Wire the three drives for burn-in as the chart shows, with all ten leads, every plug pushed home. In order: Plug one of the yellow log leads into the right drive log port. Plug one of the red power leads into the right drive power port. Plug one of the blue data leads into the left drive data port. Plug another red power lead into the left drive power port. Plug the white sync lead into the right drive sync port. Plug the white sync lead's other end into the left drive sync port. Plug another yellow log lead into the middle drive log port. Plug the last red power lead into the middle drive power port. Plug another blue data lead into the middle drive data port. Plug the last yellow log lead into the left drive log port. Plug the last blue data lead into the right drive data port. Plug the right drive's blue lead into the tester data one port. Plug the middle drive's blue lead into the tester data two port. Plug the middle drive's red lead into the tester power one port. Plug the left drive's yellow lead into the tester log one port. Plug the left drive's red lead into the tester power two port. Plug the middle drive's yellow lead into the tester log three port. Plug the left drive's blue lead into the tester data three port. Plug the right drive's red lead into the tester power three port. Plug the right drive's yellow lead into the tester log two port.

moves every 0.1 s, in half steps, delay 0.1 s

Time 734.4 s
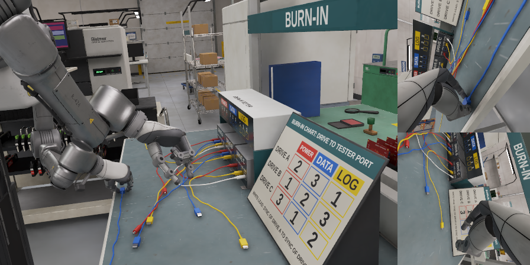C516 R484581435541582460570500572015t515529634i517572636m507547580r489543571e426483373 L422629526492581559401500485007t516465635i516431636m507453580r489457571e347592560

Lt501494500i501510499
L496504502t501497499i501505499
Lt501489496i502513495m500500499r500500499
Lt502480492i504522491m500500496r500500497
Lt502475490i505528488
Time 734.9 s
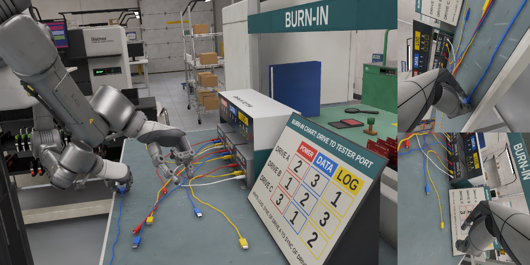C516 R484581435541582460570500572015t515529634i517572636m507547580r489543571e426483373 L422629526492581559401500485003t516463635i516434637m507453580r489457571e347592560

Lt502477491r500500497
Lt502478491m500500497r500500497
Lt502478491m500500497r500500497
Lt502478491m500500497r500499497
Lt502479492m500500497r500499497
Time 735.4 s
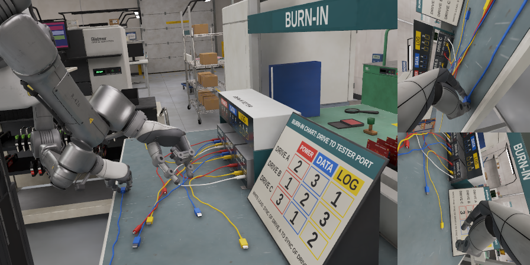C516 R484581435541582460570500572015t515529634i517572636m507547580r489543571e425483373 L422629526492580559401501485000t517460634i518434636m507453574r489457566e347592560

L496500500t502479492m500500497r500499497
L496490498t502478491m500500497r500499497
L497470492498506502500t502478491m500500497e508500501
L500448484498512500500t502481493i502525490m500499497r500499498
L503426475498518500500t501488497i500518494r500499499e522500497
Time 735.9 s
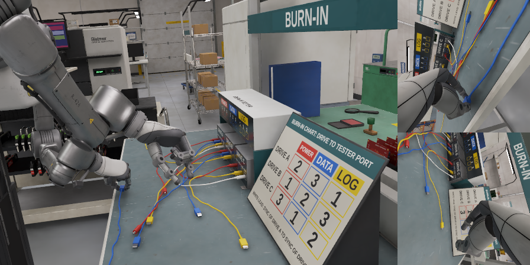C516 R484581435541582460570500572015t515529634i517572636m507547580r489543571e425483373 L422625524493581558401500488001t517461634i520435636m507453569r489455561e347592560

L507412471500522500500t501491498i498515495r500498499e538500498
L523416477500530500500t502488496i496515494m500499499e540500501
L541434487500536500500t504483494i501516494e537500508
L557460503500538500500t504480493i502517493e542502529
L568482516500538498500t504478492i503520492
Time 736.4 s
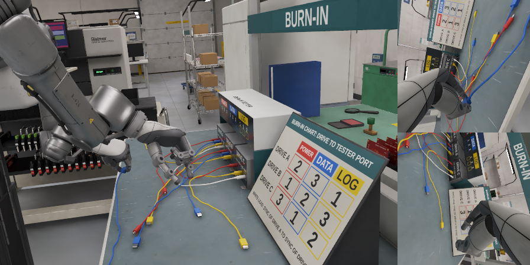C516 R484581435541582460570500572015t515529634i517572636m507547580r489543571e425483373 L432605519510581558402500518003t516463635i517436636m507451567r489453560e357592563

L575496523500540498500t505476491i504522491
L575500525498540498500t505474490i505525490
L575500525498540498500
L577500525498540498500i503525489e557484578
L577498525498540498500e560478580
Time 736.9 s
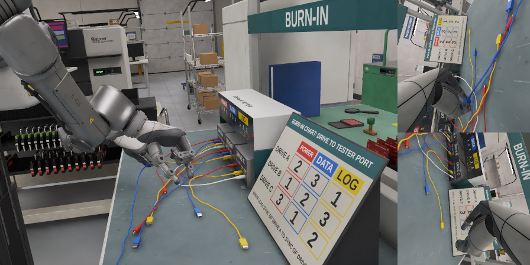C516 R484581435541582460570500572015t515529634i517572636m507547580r489543571e425483373 L451605524528581551412500548002t516462634i517436636m507451567r489453560e368591576

L577500525498540498500e560474580
L575500525496540498500e558468580
L576500527496540498500e560462580
L578500527496540498500
L578500527498540498500
